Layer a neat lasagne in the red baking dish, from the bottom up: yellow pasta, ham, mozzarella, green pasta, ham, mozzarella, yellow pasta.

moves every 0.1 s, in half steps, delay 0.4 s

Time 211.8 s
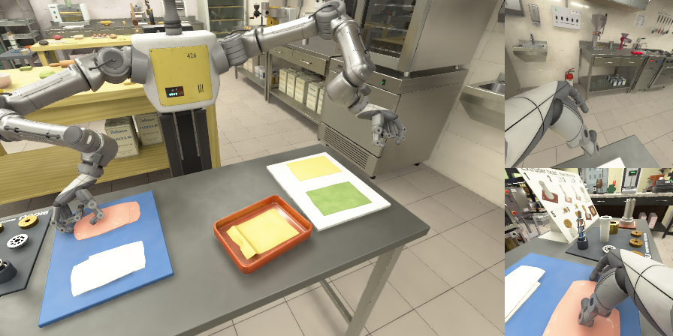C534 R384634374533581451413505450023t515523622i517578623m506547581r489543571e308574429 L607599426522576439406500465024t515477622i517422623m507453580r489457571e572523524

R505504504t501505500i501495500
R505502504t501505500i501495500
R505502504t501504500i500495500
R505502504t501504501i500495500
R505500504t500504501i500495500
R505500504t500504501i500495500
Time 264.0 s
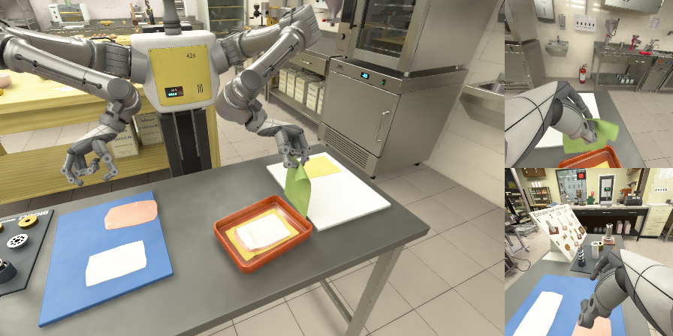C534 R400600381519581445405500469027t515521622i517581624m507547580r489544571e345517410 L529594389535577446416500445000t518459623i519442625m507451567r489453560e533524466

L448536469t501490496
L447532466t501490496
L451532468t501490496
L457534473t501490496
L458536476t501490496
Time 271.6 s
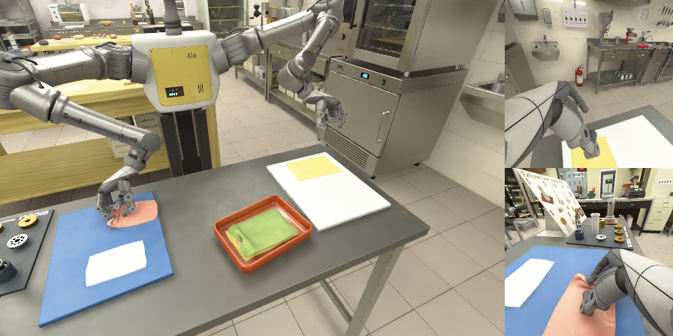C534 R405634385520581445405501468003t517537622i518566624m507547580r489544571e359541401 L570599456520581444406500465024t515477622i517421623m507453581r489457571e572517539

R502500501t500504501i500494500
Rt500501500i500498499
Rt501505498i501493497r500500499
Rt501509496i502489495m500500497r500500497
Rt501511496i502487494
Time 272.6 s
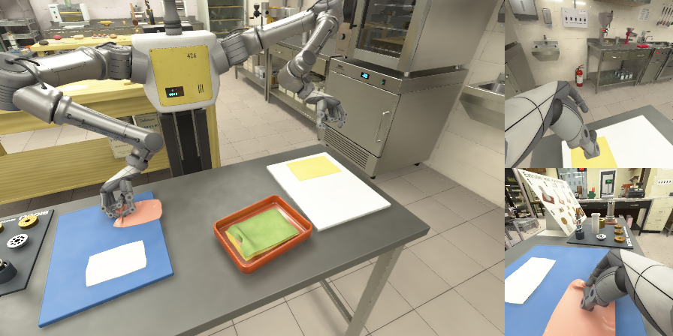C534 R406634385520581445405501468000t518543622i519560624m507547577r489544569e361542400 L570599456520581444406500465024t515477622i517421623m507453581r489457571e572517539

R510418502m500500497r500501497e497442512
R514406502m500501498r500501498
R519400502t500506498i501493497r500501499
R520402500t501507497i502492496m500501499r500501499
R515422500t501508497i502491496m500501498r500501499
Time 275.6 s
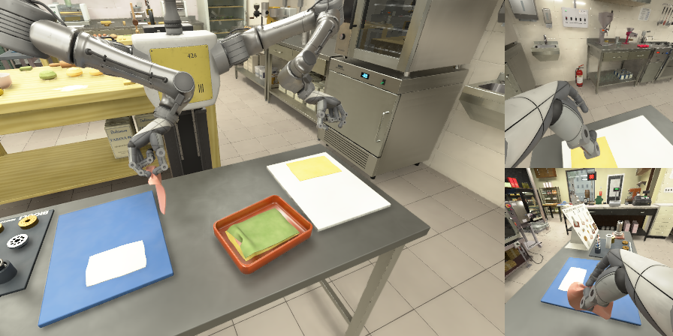C534 R440597385523581446408501462000t518543623i519560625m507548571r489545563e380516406 L570599456520581444406500465024t515477622i517421623m507453581r489457571e572517539

R602498500499490497500t501510496
R602496500501490498500t501510496
R602494500501492498500t501510496
R602496500499492497500t501510496
R605496499498490499500t501510496
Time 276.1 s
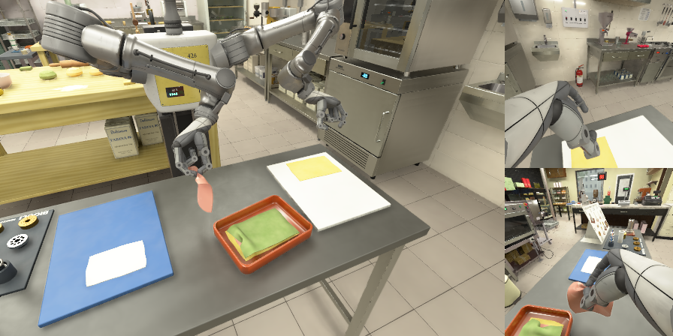C534 R469597385526581448411500455000t518543623i519559625m507548568r489547561e403519408 L570599456521581444406500465024t515477622i517421623m507453581r489457571e572517539

R605496499498490499500t501510496
R602494500499490497500t501510496
R602494500499492497500t501510496
R598498499499492497500t501510496
R579512499497492497500t501510496
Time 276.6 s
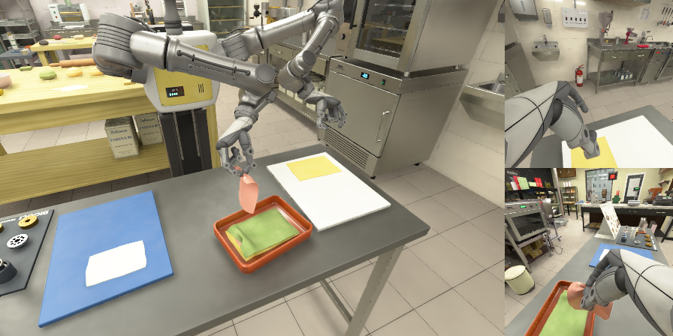C534 R498597385530582451414500449000t518543623i519559625m507548568r489547560e425525416 L570599456521581444406500465024t515477622i517421623m507453581r489457571e572517539

R554528497497492497500t501510496
R518544493t501510496
R490554487t501510496
R468550478t501509497i502491496
R453542471t500506498i501493497e472528464
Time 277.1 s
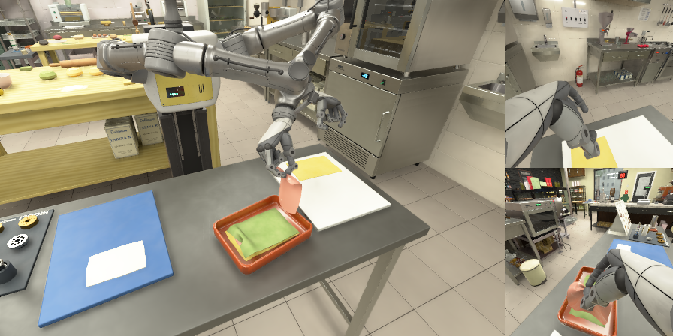C534 R523598385533581452418500443000t518543623i519559625m507548568r489547560e445534430 L570599456520581444406500465024t515477622i517421623m507453581r489457571e572517539

R448538469t500505498i501494497m500500501r500499501
R448538469m500500502r500499502
R450536470m500500503
R453536471r500500502
R457538473
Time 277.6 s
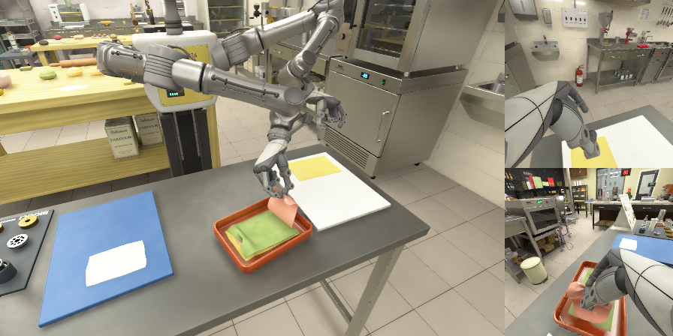C534 R519612379535581453419501442000t518543623i519560625m507548568r489547560e443542427 L570599456520581444406500465024t515477622i517421623m507453581r489457571e572517538

R461536475
R465532481
R471524486
R482510492r500499500
R492502499
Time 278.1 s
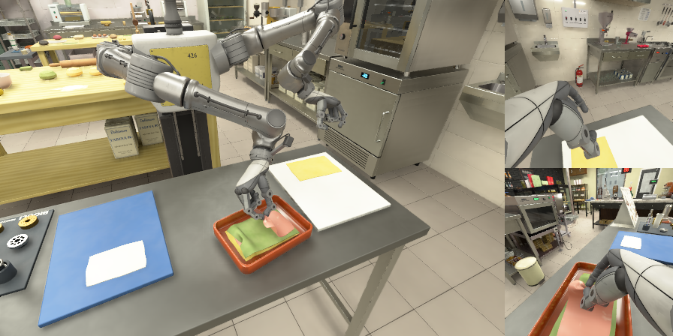C534 R507622371535581452419501442000t518543623i519559625m507548571r489546563e434546419 L570599456520581444406500465024t515477622i517421623m507453581r489457571e572517539

hold
R499498502
hold
hold
hold
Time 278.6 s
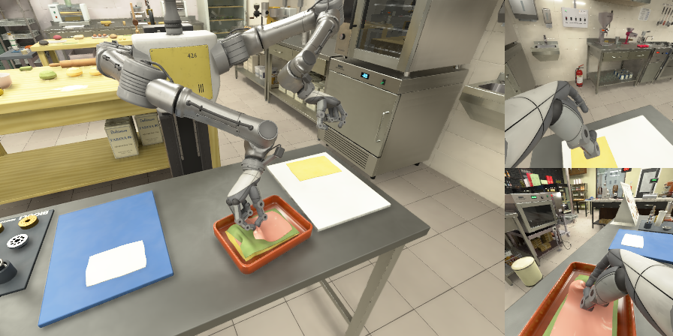C534 R502627368535581453419501442000t518543623i519559625m507548571r489545563e430548416 L570599456520581444406500465024t515477622i517421623m507453581r489457571e572517539

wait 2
Rt500502499i501497498m500499502r500500501 L497498501
Rt498493500i499507499m500499505r500499504
Rt497483500i498516499m500500505r500499506
Rt497481500i498518500m500500503r500499506
Rm500500502r500499505
Rm500500505
Rr500500501
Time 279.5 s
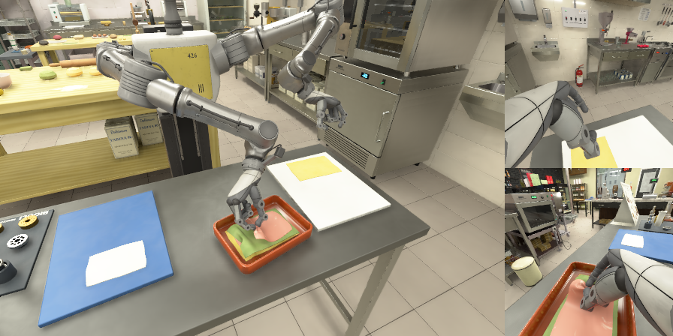C534 R503627368535581453419501442000t518541623i519561624m507547573r489545564e431548416 L570599456520581444406500465024t515477622i517421623m507453581r489457571e572517539

hold
R497496501
hold
R497486501
R497472501500502500500
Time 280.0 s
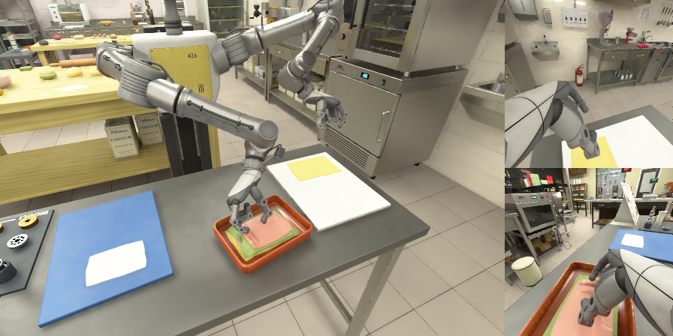C534 R503627368535581453419501442024t515523623i517579624m507547580r489543572e431548416 L570599456520581444406500465024t515477622i517421623m507453581r489457571e572517539

R489450500500504500500
R476430496498504499500
R449438487498506499500
R420464479498506499500
R400490475499506497500
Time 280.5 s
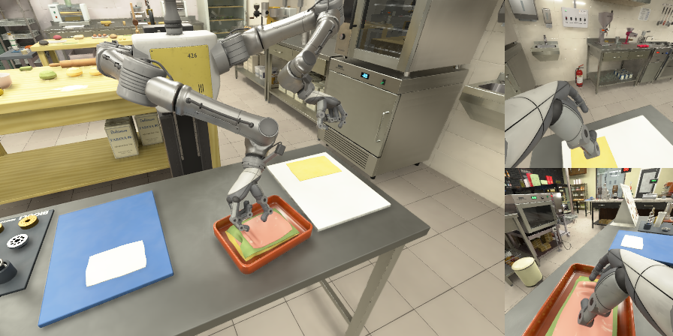C534 R503624368534581452418501442024t515523623i517579624m507547581r489543571e430546416 L570599456520581444406500465024t515477622i517421623m507453581r489457571e572517539

R393502472499506497500
R393508472500506500500
R393510472499506502500
R394510474500506500500
R394508472500506500500
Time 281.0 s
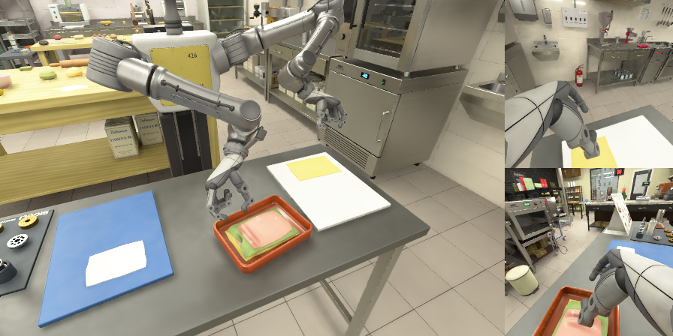C534 R487613364533580449416501446024t515523623i517579624m507547581r489543571e416535409 L570599456520581444406500465024t515477622i517421623m507453581r489457571e572517539

R393508472498506499500
R393508472498506499500
R393510472500506500500
R394510472500506500500
R394508474498506499500
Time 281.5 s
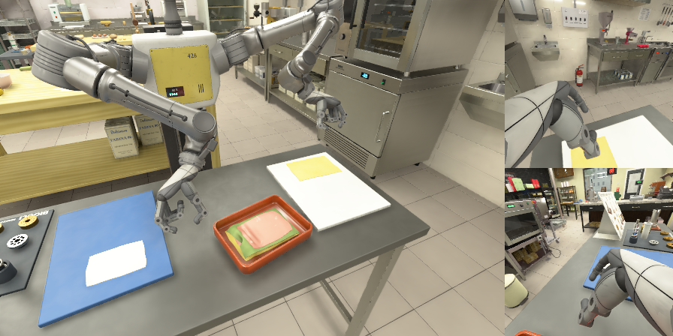C534 R459615356531579447413501450024t515523623i517579624m507547581r489543571e394532403 L570599456520581444406500465024t515477622i517421623m507453581r489457571e572517539

R392508473498506499500
R398512474498506499500
R404518474498506499500
R427532482
R462548492500502500500e495526496
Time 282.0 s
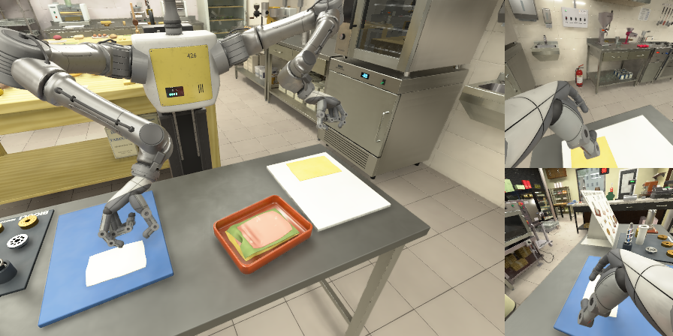C534 R430618348529578445411501455024t515523623i517579624m507547581r489543571e371530401 L570599456520581444406500465024t515477622i517421623m507453581r489457571e572517539

R486554498
R498544499
R499534502
R498522504
R497514503
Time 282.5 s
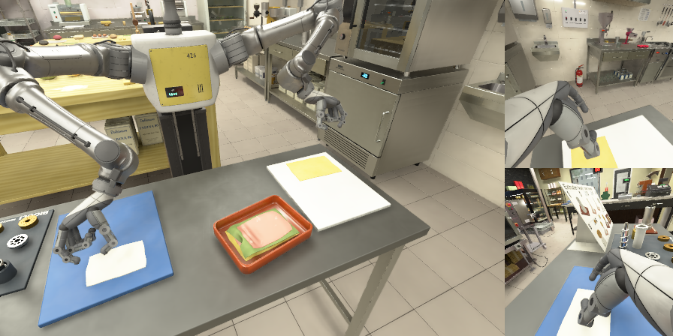C534 R409626343528577443409502458024t515523623i517579624m507547581r489543571e357533402 L570599456521581444406500465024t515477622i517421623m507453581r489457571e572517539

hold
hold
hold
Ri500499499
R500504504t500504500i500496499
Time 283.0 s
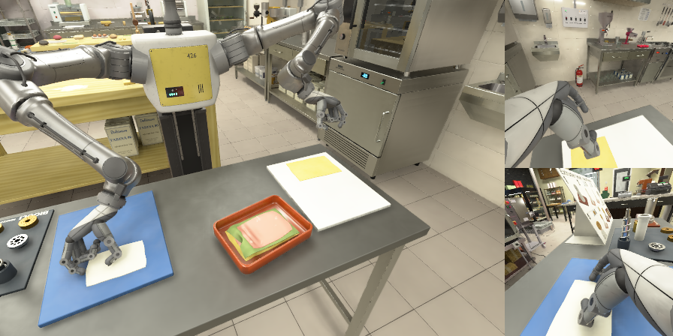C534 R409634342528577443409502458024t515523622i517579624m507547581r489543571e359538401 L570599456520581444406500465024t515477622i517421623m507453581r489457571e572517539

R504502506499500502500t501505500i500495500
R504502506
R505502504t501504500i501495500
R505502504t501504501i501495500
R505502504t501504501i501495500
R505500504t500504501i500495500
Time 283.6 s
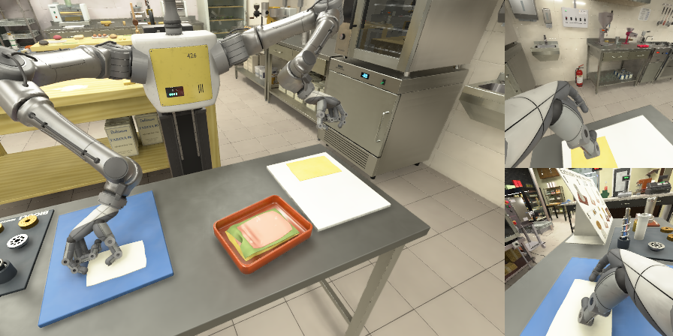C534 R410634343528577443409502459020t516525622i517576623m507547581r489543571e360539401 L570599456520581444406500465024t515477622i517421623m507453581r489457571e572517539

R505500504t500504501i500495500
R505502504t500504500i500495500
R505500504t501504500i501495500
R506500502t501504501i501494500
R507500503t501504501i501494500
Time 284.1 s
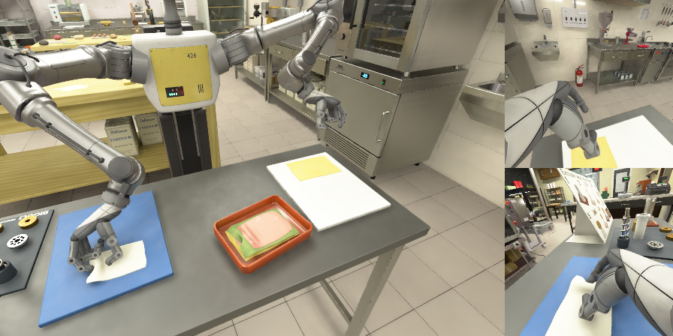C534 R411634344527577443409501459011t517531622i518569624m507547581r489543571e361539401 L570599456520581444406500465024t515477622i517421623m507453581r489457571e572517539

R507500505t501504501i501494500
R505500504t501504500i501494499
R504500502t501505500i501494499
Ri500496499
Rt500501500i500497498
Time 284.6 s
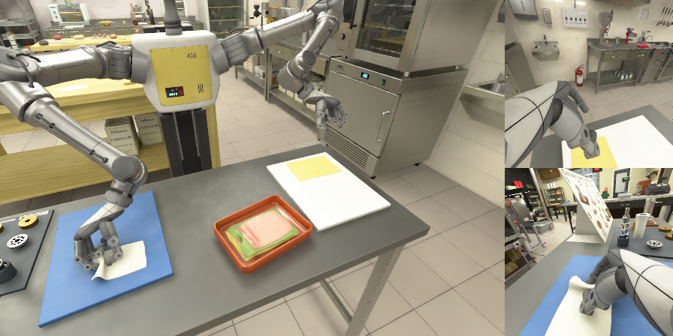C534 R413634344527577443409501459001t518538622i519562624m507547580r489543571e362539401 L570599456520581444406500465024t515477622i517421623m507453581r489457571e572517539

Rt501504498i501493496m500500498r500500499
R500498500t501507497i502490495m500500496r500500497
R501486503
R501470503m500500497r500500497
R501454503t501508498m500500497r500500497
R503442503t501508498m500500497r500500497
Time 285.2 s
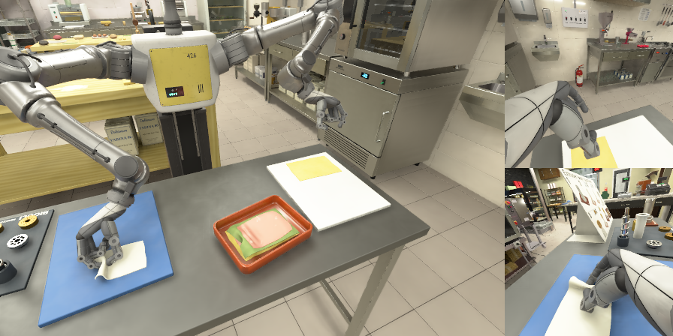C534 R413634345527577443409501459000t518541622i519560625m507547580r489543571e363539400 L570599456520581444406500465024t515477622i517421623m507453581r489457571e572517539

R510426507t501508498m500500497r500500497
R517412507t501507497m500500497r500501497e500450511
R518408508t501507497m500500497r500501497e503446512
R520412509t501507497m500500497r500501497
R515432506t501507498m500500497
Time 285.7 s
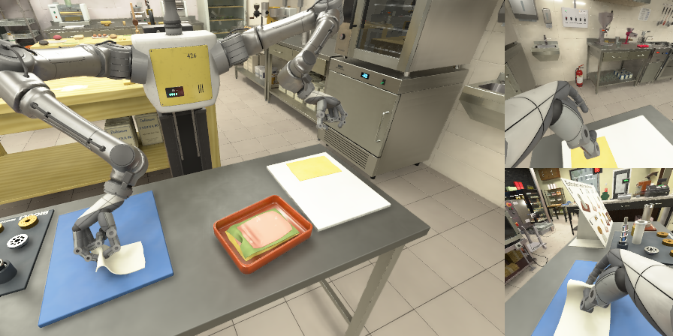C534 R414626345527577443409501459000t518541622i520559625m507548574r489543566e361534402 L570599456520581444406500465024t515477622i517421623m507453581r489457571e572517539

R507456503499500502500t501507498m500501497r500501498
R501480503t501507498
R499494502500500500500t501507498r500502499
hold
hold
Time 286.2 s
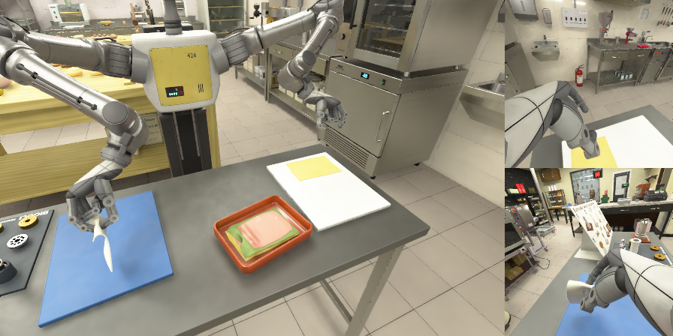C534 R419603347527577443409501459000t518541622i520559625m507548570r489545562e360521405 L570599456520581444406500465024t515477622i517421623m507453581r489457571e572517539

hold
R514498508
R533498514500498500500
R560498521
R583498531500496500500
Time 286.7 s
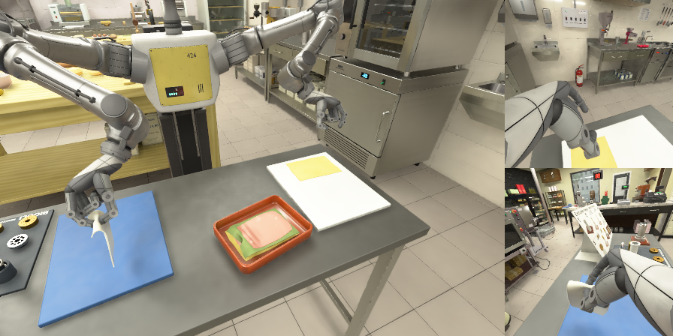C534 R420601347527577443409501459000t518541622i520559625m507549568r489547560e360520405 L570599456520581444406500465024t515477622i517421623m507453581r489457571e572517539

R594498536500494500500
R597498537498494499500
R597498537498494499500
R597498537500494500500
R595498536501494498500
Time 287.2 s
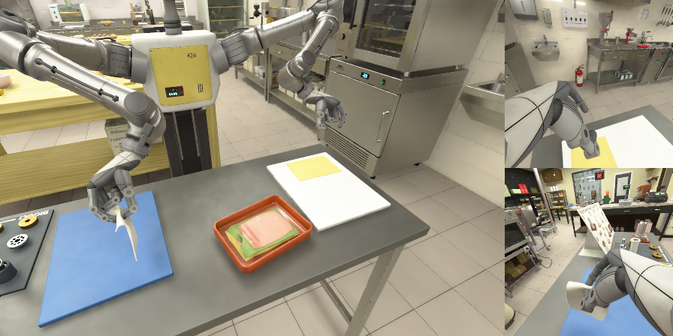C534 R432601351528578443410501457000t518541622i520559625m507549568r489547560e370520404 L570599456521581444406500465024t515477622i517421623m507453581r489457571e572517539

R595500536e590512514
R597498537498494499500
R597498537498494499500
R595498536501494498500
R594498536501494498500
